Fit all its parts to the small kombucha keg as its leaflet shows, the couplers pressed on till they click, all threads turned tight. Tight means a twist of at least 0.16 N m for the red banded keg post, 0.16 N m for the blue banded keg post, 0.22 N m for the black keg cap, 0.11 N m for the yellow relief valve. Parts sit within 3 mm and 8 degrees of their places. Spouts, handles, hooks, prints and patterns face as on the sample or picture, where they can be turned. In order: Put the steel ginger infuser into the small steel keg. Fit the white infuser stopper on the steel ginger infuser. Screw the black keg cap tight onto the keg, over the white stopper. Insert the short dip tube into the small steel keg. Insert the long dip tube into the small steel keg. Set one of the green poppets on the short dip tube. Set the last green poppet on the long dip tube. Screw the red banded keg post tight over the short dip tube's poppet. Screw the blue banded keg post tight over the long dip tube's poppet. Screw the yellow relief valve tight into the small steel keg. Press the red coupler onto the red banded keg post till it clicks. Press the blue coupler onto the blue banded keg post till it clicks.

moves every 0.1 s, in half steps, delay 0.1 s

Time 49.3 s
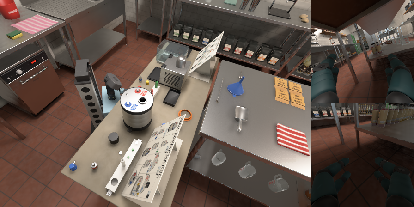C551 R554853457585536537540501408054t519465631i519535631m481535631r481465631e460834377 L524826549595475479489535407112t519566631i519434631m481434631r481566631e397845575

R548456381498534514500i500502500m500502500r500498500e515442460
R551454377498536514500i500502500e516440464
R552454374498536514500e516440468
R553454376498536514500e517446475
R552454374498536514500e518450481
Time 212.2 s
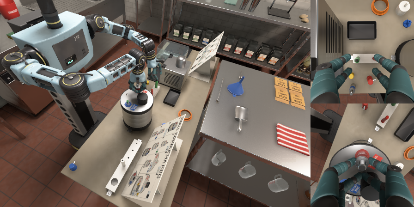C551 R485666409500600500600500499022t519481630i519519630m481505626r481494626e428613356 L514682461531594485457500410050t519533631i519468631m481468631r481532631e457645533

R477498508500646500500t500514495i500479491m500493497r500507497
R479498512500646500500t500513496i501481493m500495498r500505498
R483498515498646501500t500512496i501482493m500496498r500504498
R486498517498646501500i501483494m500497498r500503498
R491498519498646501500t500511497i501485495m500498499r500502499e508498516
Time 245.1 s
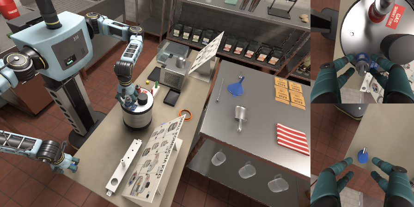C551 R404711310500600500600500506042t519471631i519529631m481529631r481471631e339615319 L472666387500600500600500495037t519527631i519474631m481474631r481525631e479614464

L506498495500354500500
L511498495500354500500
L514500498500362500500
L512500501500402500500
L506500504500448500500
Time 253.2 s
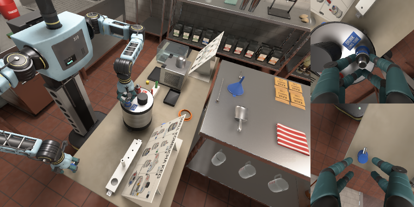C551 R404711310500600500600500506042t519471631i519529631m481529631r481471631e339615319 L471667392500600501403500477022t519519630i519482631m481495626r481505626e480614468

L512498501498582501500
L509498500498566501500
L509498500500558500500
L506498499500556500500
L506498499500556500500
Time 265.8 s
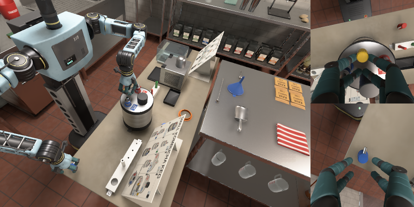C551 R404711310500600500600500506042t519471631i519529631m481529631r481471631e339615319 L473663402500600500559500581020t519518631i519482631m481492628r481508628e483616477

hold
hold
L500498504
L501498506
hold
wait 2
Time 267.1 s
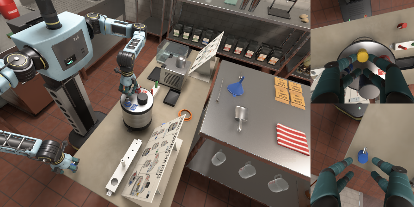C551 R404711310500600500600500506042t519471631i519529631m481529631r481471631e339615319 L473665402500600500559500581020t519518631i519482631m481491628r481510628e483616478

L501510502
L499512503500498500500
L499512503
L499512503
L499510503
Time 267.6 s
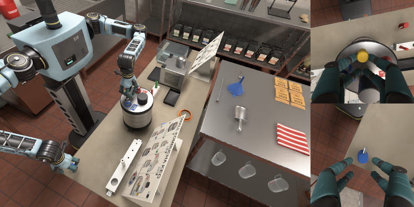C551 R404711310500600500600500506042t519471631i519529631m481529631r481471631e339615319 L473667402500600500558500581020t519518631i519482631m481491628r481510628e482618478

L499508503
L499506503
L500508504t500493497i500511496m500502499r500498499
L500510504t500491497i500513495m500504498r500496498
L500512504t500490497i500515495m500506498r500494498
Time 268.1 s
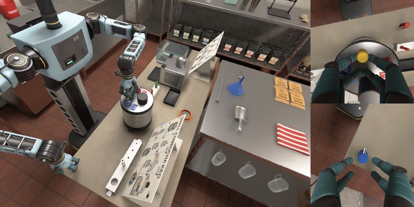C551 R404711310500600500600500506042t519471631i519529631m481529631r481471631e339615319 L473668402500600500558500581019t518518630i519482631m481491628r481509628e482618478

L499498503t500490497i500518494m500506498r500494498
L499498503t500489496i500518493r500494498
Li500519493
hold
hold
hold
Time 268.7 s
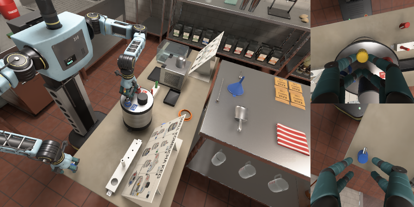C551 R404711310500600500600500506042t519471631i519529631m481529631r481471631e339616319 L473668402500600500558500581019t518517630i519483631m481494627r481506627e482618478

L495500503502520499500t500488496i500520492m500506497r500493497
L491500500501544497500
L486500498499582498500m500507497
L480500496500612500500
L477500498500632500500
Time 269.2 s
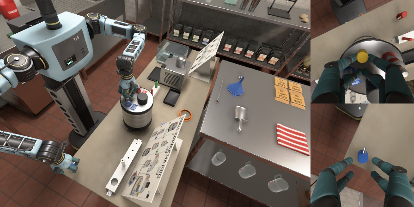C551 R404711310500600500600500506042t519471631i519529631m481529631r481471631e339615319 L472668401500600500579500561019t518517630i519482631m481494627r481506627e482618477

L476500500500640500500
L476500505500642500500
L476500511500642500500
L478500515500642500500
L482500519500642500500
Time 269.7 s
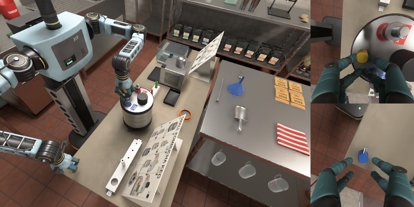C551 R404711310500600500600500506042t519471631i519529631m481529631r481471631e339615319 L467668400500600500593500464019t518518630i519483631m481494627r481506627e482617475

L486500522501642502500
L489500525500642500500
L495500527500642500500
L499500527500642500500
L505500526502642499500
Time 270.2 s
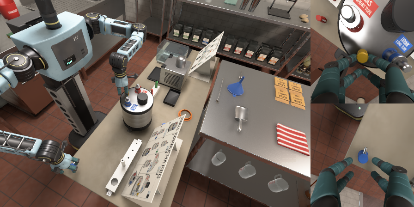C551 R404711310500600500600500506042t519471631i519529631m481529631r481471631e339616319 L464668404500600500515500401019t518518630i519483631m481494627r481506627e483617478

L509500524500642500500
L515500522500642500500
L518500520500642500500
L520500515500642500500
L522500510500642500500
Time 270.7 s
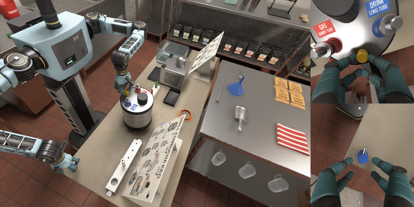C551 R404711311500600500600500506042t519471631i519529631m481529631r481471631e339616319 L466668409500600500422501437019t518518630i519483631m481494627r481506627e483616483

L524500504501642502500
L524500500500642500500
L522500496500642500500
L520500491500644500500
L518500487500644500500
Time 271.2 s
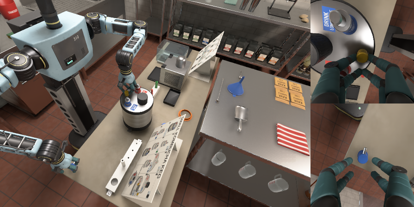C551 R405711311500600500600500506042t519471631i519529631m481529631r481471631e339616319 L471668410500600500407500536019t518518630i519483631m481494627r481506627e483616485

L514500483500642500500
L509500481500642500500
L504500480500634500500
L500500487500596500500
L497500495500552500500i499520492
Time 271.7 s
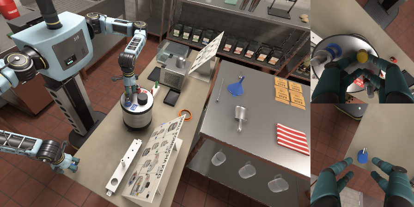C551 R405711310500600500600500506042t519471631i519529631m481529631r481471631e339615319 L474668406500600500482500598019t518518630i519483631m481494627r481506627e483615482

Li499520492
L496500502i499520491m500507496
Li499520491
Lt500491497i499515494m500505497r500495497
L495500503500498500500t500497499i500505498m500502499r500498499
L493500503500494500500t500501500i500499500m500499500r500501500
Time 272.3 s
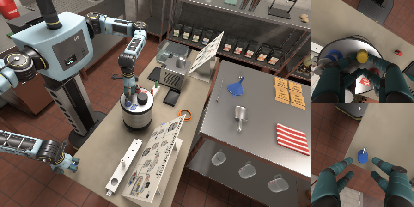C551 R404711310500600500600500506042t519471631i519529631m481529631r481471631e339615319 L474668405500600500496500600019t518518630i519483631m481494627r481506627e483615481

L486500504500486500500t500503500i500497500m500497500r500503500
L482500504500474500500t500505500i500495500m500495500r500505500
L480500505500436500500t500507500i500494500m500488502r500512502e500496500
L480498505500398500500t501504500i500496500m500487503r500513503e500496500
L483498501499368498500t501501500m500489503r500512503e499498494
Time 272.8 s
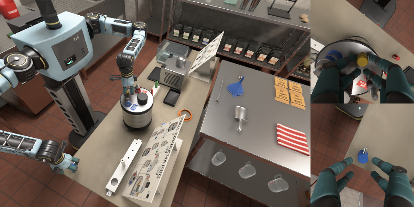C551 R404711310500600500600500506042t519471631i519529631m481529631r481471631e339615319 L472669405500600501480499598029t518523631i519478631m481488628r481511628e483615481

L487500500499358498500m500493502e499502494
L490500498499354498500m500496501r500505501e499504494
L494500501500354500500e500504500
L496498502498354501500
L499498503499354498500
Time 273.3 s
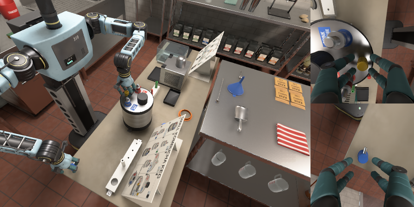C551 R404711310500600500600500506042t519471631i519529631m481529631r481471631e339615319 L469669405500600501403500524033t519524631i519476631m481477631r481523631e483615480

L499500503499354498500
L499500503499354498500
L499500503499356498500
L499498503499356498500
L499498503500354500500
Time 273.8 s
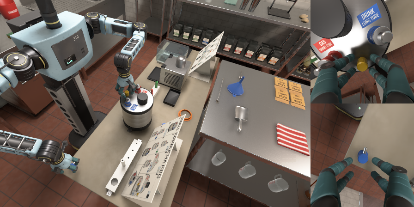C551 R404711310500600500600500506042t519471631i519529631m481529631r481471631e339615319 L469669405500600501426501433033t519524631i519476631m481477631r481524631e483616480

L499498503500354500500
L499500503499354498500e501498502
L499500503499356498500
L499500503499354498500
L499498503500354500500
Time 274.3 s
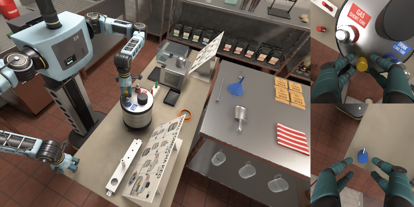C551 R404711310500600500600500506042t519471631i519529631m481529631r481471631e339615319 L469669405501600501524500403033t519524631i519476631m481477631r481524631e483616480

L499498503500354500500
L499498503500356500500
L499500503499356498500
L499500503499354498500
L502500499499354498500
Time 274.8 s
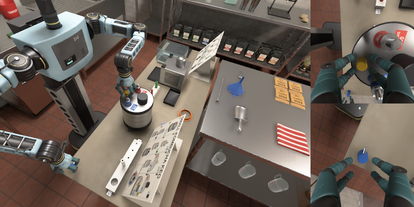C551 R404711310500600500600500506042t519471631i519529631m481529631r481471631e339616319 L469669405500600500597500475033t519524631i519476631m481477631r481524631e483617480

L505498496500354500500
L511500495500354500500
L514500496500362500500
L511500499499402498500
hold
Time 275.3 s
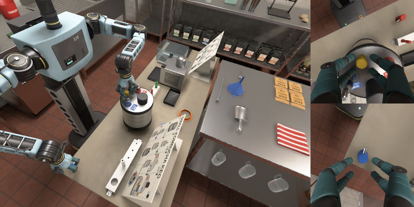C551 R404711310500600500600500506042t519471631i519529631m481529631r481471631e339616319 L471669403500600501568499573033t519524631i519476631m481477631r481524631e483619479

hold
hold
hold
L504498500t500496500i500505500m500504500r500496500
L507498497500504500500
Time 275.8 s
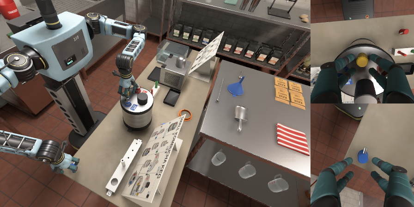C551 R404711310500600500600500506042t519471631i519529631m481529631r481471631e339616319 L472669403501600501550499587032t519524631i519476631m481477631r481524631e483619479

L509498496500506500500t500496500r500496500
L505500497498510501500t500496500i500505500m500504500r500496500
L504500498498514501500t500496500m500504500r500496500
L499500498500526500500t500494498i500512496m500510497r500490497
L493500494500564500500t500481491i500532483m500529485r500471485
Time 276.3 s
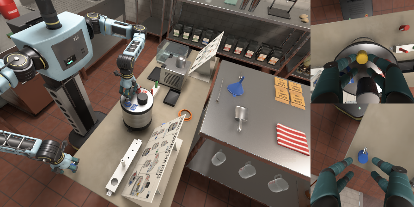C551 R404711310500600500600500506042t519471631i519529631m481529631r481471631e339616319 L473669402500600500556500583022t519519631i519480631m481483631r481518631e482619478

L487500491500604500500t499470482i500545467m500541470r500459470
L482498491500632500500t499475486i500540474m500529480r500471480
L479498492500642500500t499478490i500536479m500520487r500480487
L477498498500646500500t500477489i500538476m500522485r500477485
L475498503500646500500t500475487i500541472m500525482r500475482
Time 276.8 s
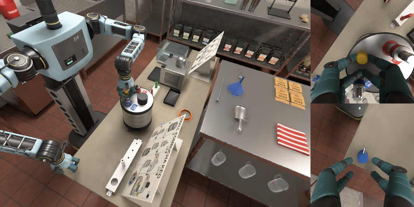C551 R404711310500600500600500506042t519471631i519529631m481529631r481471631e339616319 L470669400500600500599499517018t518517629i519482630m481495626r481505626e482618476

L477498508500646500500t500474486i500542471m500526481r500474481
L477498513500646500500i500541472m500525481
L482498517501646502500t500475487m500525482r500475482
L483498521501646502500
L489498523500646500500i500540473m500524483
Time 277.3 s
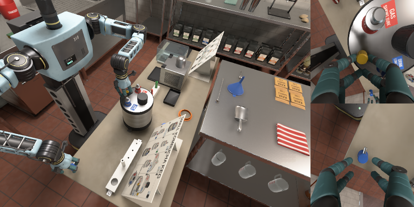C551 R404711310500600500600500506042t519471631i519529631m481529631r481471631e339616319 L465669402500600500561500421018t518517629i519483630m481496625r481505626e482617476

L492498526500646500500
L499498527500646500500
L504498527500646500500
L509498524500646500500t500476487r500476483
L513498523500646500500
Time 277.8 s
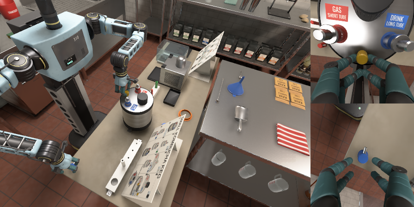C551 R404711310500600500600500506042t519471631i519529631m481529631r481471631e339615319 L465669407500600500459500409018t519517629i519483630m481495625r481505626e483617480

L517498518500644500500
L520498515500644500500t500474487m500525482r500475482
L522498510500646500500t500473485i500541470m500526480r500473480
L522498505500646500500e501490506
L522498501500646500500
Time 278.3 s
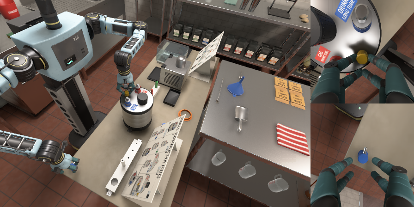C551 R404711310500600500600500506042t519471631i519529631m481529631r481471631e339616319 L469669409500600500400500494018t519517629i519483630m481496625r481505626e483616484

L522498494500646500500t500472485i500542470m500527479r500473479
L520498491500646500500
L516498486500646500500
L512498483500646500500
L508498483500638500500
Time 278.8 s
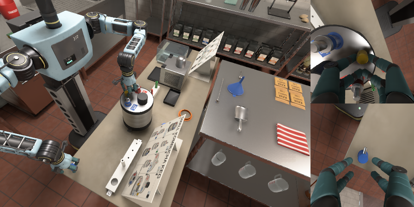C551 R404711310500600500600500506042t519471631i519529631m481529631r481471631e340615318 L473669407500600500447500585018t519517629i519483630m481496625r481505626e483615483

L505498487500598500500
L502498495500552500500
hold
hold
hold
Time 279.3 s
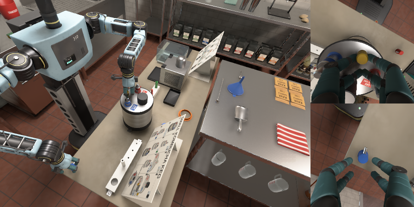C551 R404711310500600500600500506042t519471631i519529631m481529631r481471631e340615319 L474669405501600500500500600018t519517629i519483630m481496625r481505626e483615481

L499498503500496500500t499479490i500534480m500521486r500479486
L497498503500494500500t500493497i500513495m500508496r500492496
L491498504500486500500t500501500i500499500m500499500r500501500
L486498504500474500500t500503500i500497500m500497500r500503500
L480498505500436500500t500504500i500496500m500496500r500504500
L477498506500396500500
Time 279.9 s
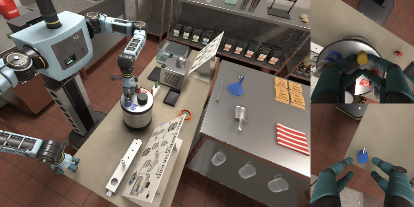C551 R405711310500600500600500506042t519471631i519529631m481529631r481471631e340615318 L473669405501600501493500600022t519519630i519481631m481493626r481507626e483615481

L479498503500366500500m500496501r500504501
L485500500500356500500t500500501i500498500m500490503r500509503
L491500500499354498500t500501501i500498500m500489504r500511504
L496500500499354498500t499501501m500489503r500510503
L496498502497354499500m500492503r500507503
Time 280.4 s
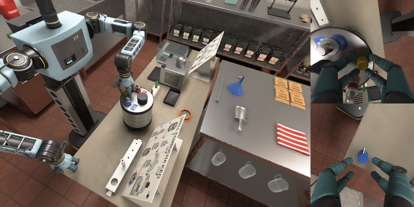C551 R404711310500600500600500506042t519471631i519529631m481529631r481471631e340615318 L469669405500600501417500556029t519522630i519478631m481485628r481516628e483615480

L497498503497354499500r500505501e501498502
L499498503497354499500t500501500m500497501r500503501
L499498503500354500500
L499498503500354500500
L499500503500354500500m500499500r500501500
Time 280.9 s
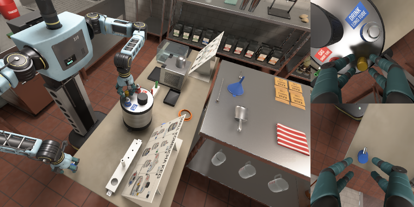C551 R404711310500600500600500506042t519471631i519529631m481529631r481471631e339616319 L469669405500600500412500453031t519524631i519477631m481477631r481523631e483616480

L499500503499354498500
L499500503499352498500
L499500503499352498500
L499500503500354500500
L499498503500354500500
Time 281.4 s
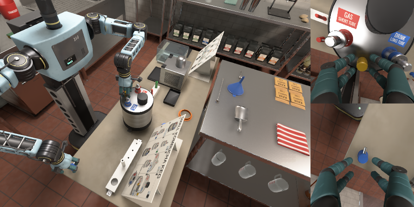C551 R404711310500600500600500506042t519471631i519529631m481529631r481471631e339615319 L469669405501600500501500400031t519524631i519477631m481476631r481524631e483617480

L499498503500354500500
L499498503500354500500
L497500503500354500500
L497500503499354498500
L499500503499354498500e500500500
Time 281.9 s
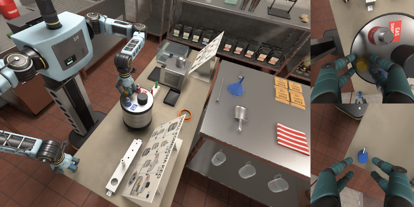C551 R404711310500600500600500506042t519471631i519529631m481529631r481471631e339616319 L469669405500600500589500454031t519524631i519477631m481476631r481524631e483618480

L504498498500354500500
L506498495500354500500
L511498495500354500500
L514500496499360498500
L511500499499402498500
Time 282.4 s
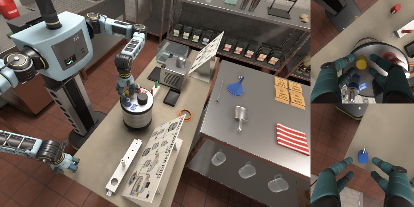C551 R404711310500600500600500506042t519471631i519529631m481529631r481471631e339615319 L470669404500600501582499557031t519524631i519477631m481476631r481524631e483618479

L505500502500448500500
hold
hold
hold
L504498498t500496500i500504500m500505500r500496500
L507498497500504500500
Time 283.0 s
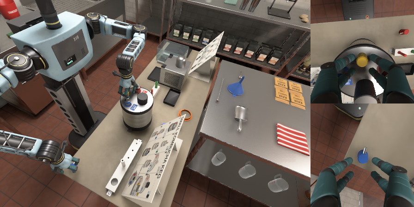C551 R404711310500600500600500506042t519471631i519529631m481529631r481471631e339615319 L472669403500600501550499587031t519524631i519477631m481476631r481524631e483619479

L509498496500506500500t500496500m500505500r500496500
L505500497500510500500t500496500i500504500m500505500r500496500
L504500498499514498500t500496500r500496500
L501500497500526500500t500487495i500520492m500521491r500480492
L495500494500564500500t500474486i500539476m500538476r500462476
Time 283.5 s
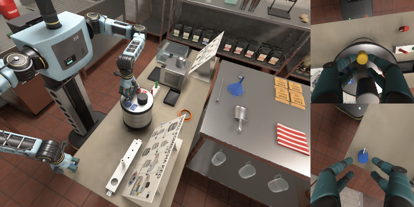C551 R404711310500600500600500506042t519471631i519529631m481529631r481471631e339615319 L473669402500600501555499584022t519519631i519480631m481482631r481519631e482619478

L487500491500604500500t500467479i500548462m500544463r500456464
L482498491498632501500t500471483i500544468m500530476r500470476
L477498493498644501500t500472484i500543470m500529478r500471478
L475498498500646500500t499473486i500542472m500527480r500472480
L475498503500646500500m500527481r500473481
